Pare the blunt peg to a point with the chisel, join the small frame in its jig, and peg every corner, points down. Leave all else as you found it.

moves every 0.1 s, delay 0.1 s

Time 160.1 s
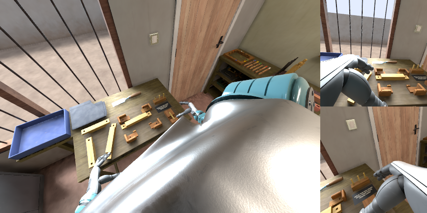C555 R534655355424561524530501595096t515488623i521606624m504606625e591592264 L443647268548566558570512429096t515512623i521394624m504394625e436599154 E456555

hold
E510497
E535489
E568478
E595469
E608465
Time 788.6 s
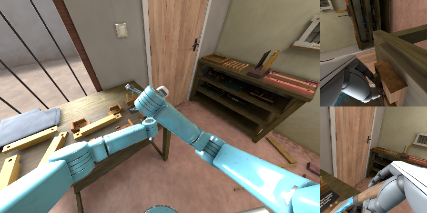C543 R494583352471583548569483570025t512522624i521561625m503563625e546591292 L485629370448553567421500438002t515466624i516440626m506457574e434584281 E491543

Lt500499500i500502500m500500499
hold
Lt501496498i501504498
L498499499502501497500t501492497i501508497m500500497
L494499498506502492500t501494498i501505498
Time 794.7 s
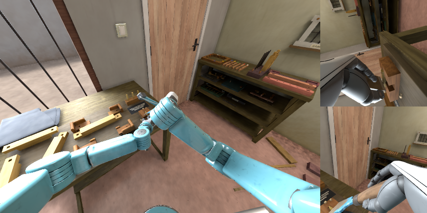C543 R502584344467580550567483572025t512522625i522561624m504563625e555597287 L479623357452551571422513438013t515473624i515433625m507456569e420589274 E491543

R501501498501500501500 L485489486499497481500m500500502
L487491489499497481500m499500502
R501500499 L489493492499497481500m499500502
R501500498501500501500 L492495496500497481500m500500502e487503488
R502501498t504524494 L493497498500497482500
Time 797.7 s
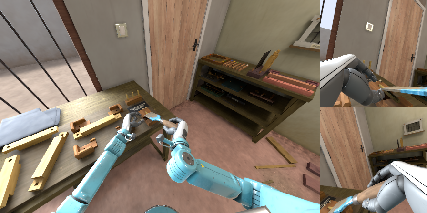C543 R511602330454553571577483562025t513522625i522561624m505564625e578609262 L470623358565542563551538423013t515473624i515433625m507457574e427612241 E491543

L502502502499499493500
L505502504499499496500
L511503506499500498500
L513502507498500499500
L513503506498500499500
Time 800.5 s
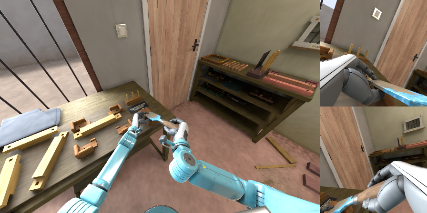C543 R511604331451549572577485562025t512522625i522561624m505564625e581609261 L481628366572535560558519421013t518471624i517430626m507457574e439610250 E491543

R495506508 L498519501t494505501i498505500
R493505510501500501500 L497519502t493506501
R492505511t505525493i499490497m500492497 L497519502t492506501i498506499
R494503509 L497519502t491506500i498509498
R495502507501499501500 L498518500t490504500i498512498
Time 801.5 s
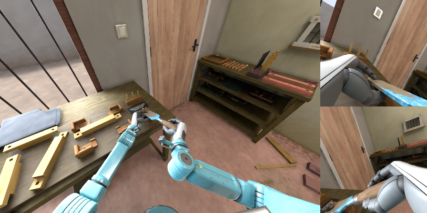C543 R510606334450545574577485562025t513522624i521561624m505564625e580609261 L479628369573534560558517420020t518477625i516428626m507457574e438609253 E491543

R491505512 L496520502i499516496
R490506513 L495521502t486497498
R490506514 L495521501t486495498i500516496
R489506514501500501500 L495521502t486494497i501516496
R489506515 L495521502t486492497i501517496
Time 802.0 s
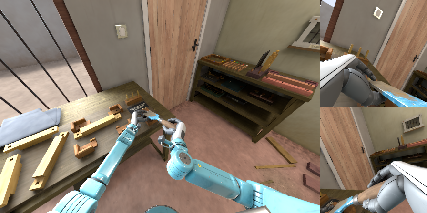C543 R509607335450545574577485562025t512522624i521560624m505563625e579609262 L478627370573533560558517420021t517479625i514430626m507457574e437608255 E491543

R489506515 L495521501t485492497
R490505514 L496521500t485492497i501518495
R489506514 L495521501t485491497i501519495
R489506515 Li502520495
R489506515 L495521501t485490497
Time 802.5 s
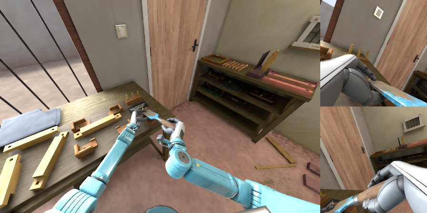C543 R508607336450544574577485561025t512522624i521560624m504563625e578610262 L477627371573533560558517420018t517476625i514429626m507457574e437608256 E491543

R489506515 L496521501495499502500t485490496i502521494
R489506515 L495521501
R489506515501499501500 L496522501i503522494
R489506515 L496522501t485493496i503523493
R488507515e492499509 L496521501
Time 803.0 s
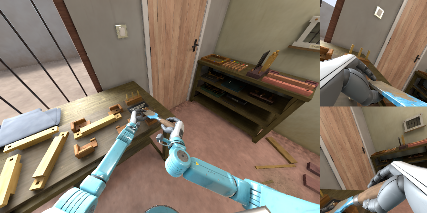C543 R508607337449544574577485562025t512522624i521560624m504563625e577610263 L477627372572534560558517421014t516472624i515430626m507457574e437607257 E491543

R489506514 L497521500t491498499i502516496
R491504513 L497521499t497499500i501508498m500500499
L498520498t499496500i501510498m500500497
L499518499t498494499i501513497
Lt497492498i500516496m500500497
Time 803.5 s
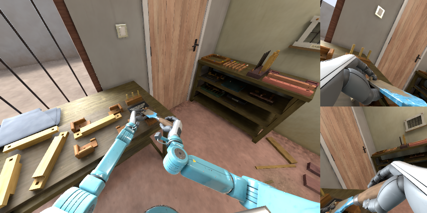C543 R506608339449544574577485562025t512522624i521561624m504563625e577609264 L476628372572534560558517421011t519469623i517429626m507457572e437607256 E491543

Lt497494498i500515496m500500497
R496502506 Lt497497499i499514497m500500497
Li500514497m500500497
R495496507498500499500 L500512500t496499500i499512497m500500499
R494488508495500497500 L499506501497500501500t496504501i499508498m500500503
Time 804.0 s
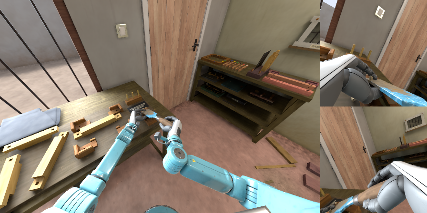C543 R506608339449544574577485562025t512522624i521561624m505564625e576609264 L476629372571535561559518421008t520466623i518428626m507457568e437607256 E491543

R493483509494499495500 L499499503498500502500t495509501i498503499m500500506
R493482509493499494500 L498494503499500502500t496510502i499501500m500500506e491497504
R494486507495500495500 L496492502502500503500t496510502i498501500e493499501
R496491504497500497500 L493492499506500505500t497508501i498501500e498502496
R498494502498500498500 L490493492506500504500t499502500
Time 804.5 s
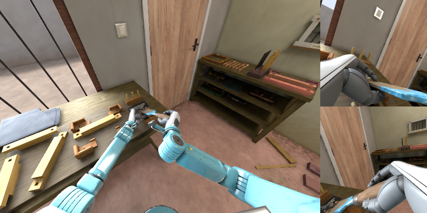C543 R504601341453556568575484564025t513522624i522561625m505564625e570607270 L474626373570537562558521421018t515476625i516430626m507457574e435606256 E491543

R499494503498499499500 L488495485504500503500t500499500
R498495503498499499500 L487497480503500502500
R499496503499500499500 L488497479
R498493505498499498500 L490496475502500501500
R496489507496499496500 L493495471502500501500
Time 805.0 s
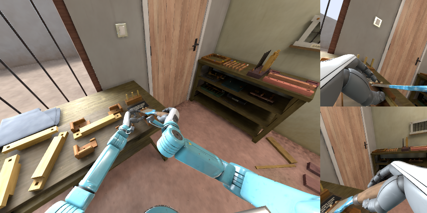C543 R503598343454560566574484566025t513522624i522561625m505564625e568607273 L468623364568536564557529423018t515476625i515430626m507457574e430610247 E491543

R495487509495499495500e489490518 L496496477502500501500
R495486509495499495500 L499498489
R495486510495498495500
R495487510495498495500
R496491507497499497500
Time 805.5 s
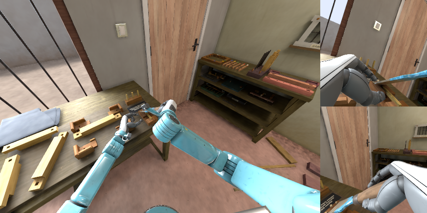C543 R500592347458570558571484569025t513522624i522561625m505564625e562602281 L467622356567536565557531424018t515476625i515430626m507457574e427612238 E491543

hold
R500499500
hold
Rt503525493i499489496
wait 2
L499501500
hold
L500501500
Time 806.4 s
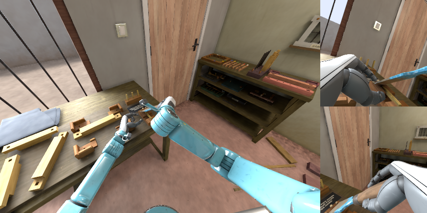C543 R500590349460572557570484570025t513522624i521561625m505564625e559600284 L467622357568535565557531424018t515476625i515430626m507457574e427612238 E491543

hold
hold
hold
R496492507497499497500 L498498499
R492485513494498494500 L496494497
R490481517493497492500t502524493 L493490495
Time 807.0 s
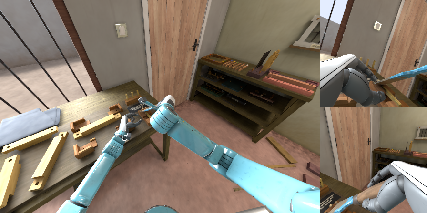C543 R499589351461574554569484571025t513522624i521561625m505564625e558599285 L466622356567535565557531424018t515476625i515430626m507457574e426612238 E491543

R490481516492497492500 L492486493
R491482515493496493500 L491483492
R491483515493496493500 L490483493
R492484515494496494500 L492487494
R493484515494497494500 L495491496
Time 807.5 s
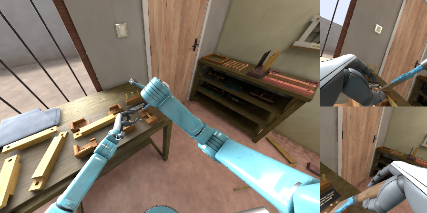C543 R494581358470586540562486577025t513522624i521561625m505564625e548588295 L462614353567536565557531424018t515476625i515430626m507457574e418611236 E491543

R495484514494497495500e490475515 L498495498
R496482514495496495500e492474515 L499498499
R496481513495496495500e495472515
R497481513495497496500e497470515
R497481513495497496500e496470513
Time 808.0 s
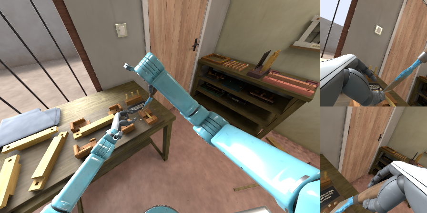C543 R492573365477593528555489582025t512522624i521561625m505564625e543574303 L461612352567535565557531424018t515476625i515430626m507457574e416610236 E491543

R498482513495497496500e496472510
R499488508e498482506
hold
hold
hold
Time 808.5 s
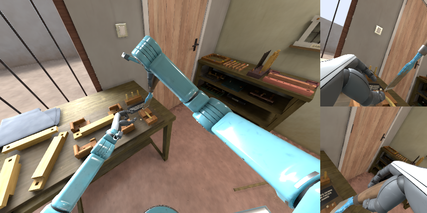C543 R491568369481596521552491585025t512522624i521561625m505564625e541563307 L461612352567535565557531424018t515476625i515430626m507457574e416610236 E491543

hold
R502495502500499500500 L496498498499498500500t500504500i500495500
R506491505499498498500 L491497495498496499500t500509500i500490500
R511486510498496497500 L484495491497493498500
R516482514497495496500e510478508 L478493488495489498500e496502486
R520477519496493494500e515467511 L472491485494486498500
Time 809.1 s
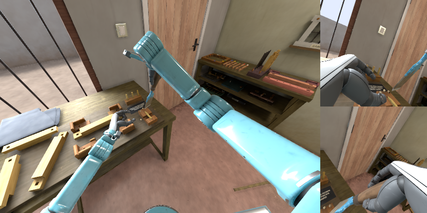C543 R493565371483597519550492586025t512522624i521561625m505564625e542560308 L457611350564536567561528426028t515483625i515422626m507457574e415610233 E491543

R523474521495493493500e517460510 L468489483493484497500
R526474520495493494500e518460508 L467489482493484497500
R530476518496494495500e518468505 L467489482493484497500
R534481514497495496500e519480503 L467489483493483497500
R538485511498496497500e523488502 L467488483493483497500
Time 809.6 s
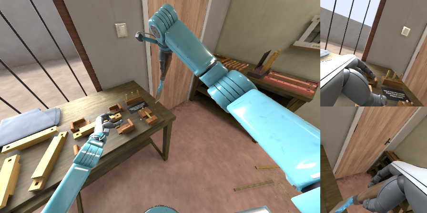C543 R506553381492599509538495592025t512522624i521561625m505564625e550542313 L440606342546543578580517443031t515485625i515421626m507457574e414611225 E491543

R542489507499497498500e532491501 L466488483493483497500
R544492505500497498500e536495500 L466488483493483497500
R545494504e534498499 L467488483493483497500
R545494504499499499500 L468489484493484497500
R541494503499499499500 L470490486494485497500
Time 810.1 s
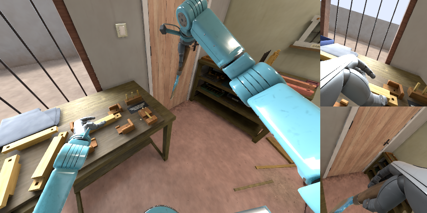C543 R528549385497600507532495594025t513522624i521561625m505564625e566539313 L421600333524551583595506469031t515485625i515421626m507457574e416612223 E491543

R534495502 L475491487494487498500
R525496502500499500500 L482494491496491499500
R516496501500499500500 L488496495498494499500
R507497500 L493498497
R502498500 L498499499499499500500
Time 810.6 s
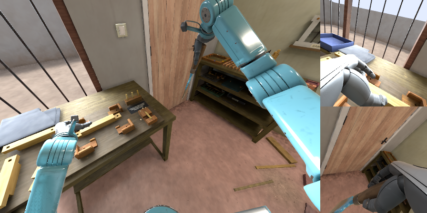C543 R544547387498600505531496595025t513522624i521561625m505564625e576539311 L409597328510557582599500487031t515485625i515421626m507457574e418612226 E491543

hold
L500500500
hold
B501500502
B503499509
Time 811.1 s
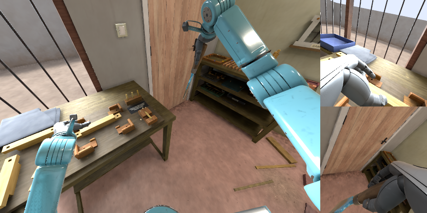C543 R545547387498600505531496595025t513522624i521561625m505564625e576539311 L409596327510558581599500488031t515485625i515421626m507457574e418612227 E491543

B507498518
B511498528
B514497537
B517497545
B520496553
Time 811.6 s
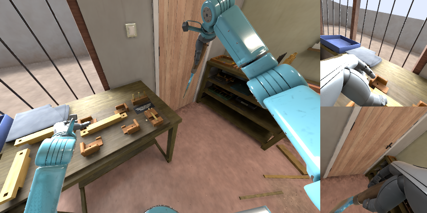C543 R545547387498600505531496595025t513522624i521561625m505564625e576539311 L409596327510558581599500488031t515485625i515421626m507457574e418612227 E491543

B523496560
B525495566
B527495570
B529495574
B530495578
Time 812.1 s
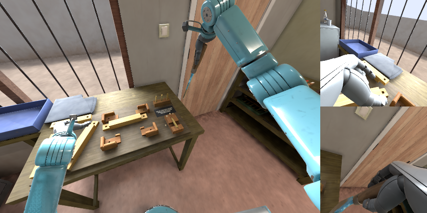C543 R545547387498600505531496595025t513522624i521561625m505564625e576539311 L409596327510558581599500488031t515485625i515421626m507457574e418612227 E491543

B530495580
R499498499 B530495580
B530495579
Rm500491496 B530495577
B529496574
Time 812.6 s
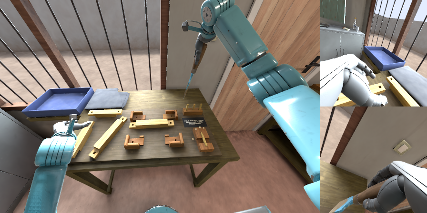C543 R545547387498600505531496595025t513522624i521561625m505564625e576539311 L409596327510558581599500488031t515485625i515421626m507457574e418612227 E491543

B527496570
B524496564
B522496558
B519496552
B517496544
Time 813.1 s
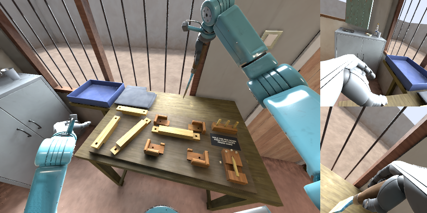C543 R545547387498600505531496595025t513522624i521561625m504564625e576539311 L409596327510558581599500488031t515485625i515421626m507457574e418612227 E491543

B514497536
B510498527
B506499517
B503499507
hold
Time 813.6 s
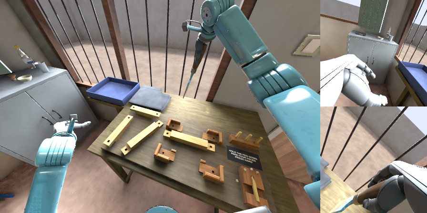C543 R545547387498600505531496595025t513522624i521561625m504564625e576539311 L409597327510558581599500488031t515485625i515421626m507457574e418612227 E491543

hold
hold
hold
hold
hold
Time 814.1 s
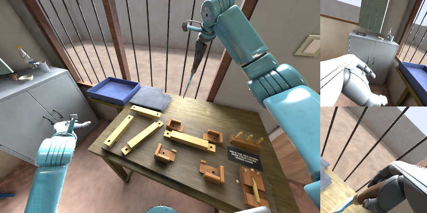C543 R545547387498600505531496595025t513522624i521561625m504564625e576539311 L409596327510558581599500488031t515485625i515421626m507457574e418612227 E491543

R500506503501499501500
R500514508501498502500
R501524513501497504500
R502530517502497505500
R502534518503496506500
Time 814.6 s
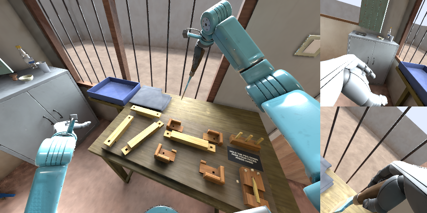C543 R545555391494600506528495596025t513522624i521561625m504564625e577543311 L409596327510558581599500488031t515485625i515421626m507457574e418612227 E491543

R501534518503496506500
R501534517502496506500
R502533515502496506500
R505529509503498506500
R510526502503499506500
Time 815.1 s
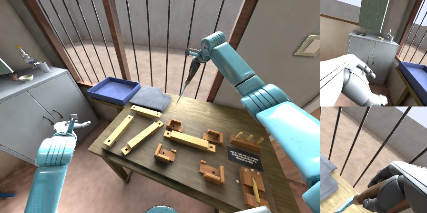C543 R545573400483598509521494598025t513522624i521561625m504564625e578553310 L409596327510558581599500488031t515485625i515421626m507457574e418612227 E491543

R512523497503500506500
R513522495503500506500
R514519494503500507500
R517515493503500509500e524514485
R520513493503500511500t501524494m500490496
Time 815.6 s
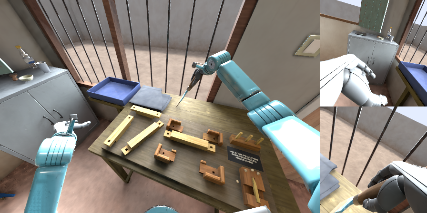C543 R552586398473595514522492597025t513522624i521561625m504564625e586563304 L409596327510558581599500488031t515485625i515421626m507457574e418612227 E491543

R522513492504500512500
R523514491504501512500
R524515490504502513500
R525518491503502514500
R524519491503501514500
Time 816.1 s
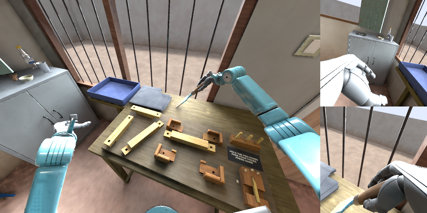C543 R563593394454586521526490596025t511522624i521561624m503564625e599571294 L409597327510558581599500488031t515485625i515421626m507457574e418612227 E491543

R523520491503501514500
R522521491503501514500t504524493
R521523492503501514500
R519523493503501513500
R516519495502501511500
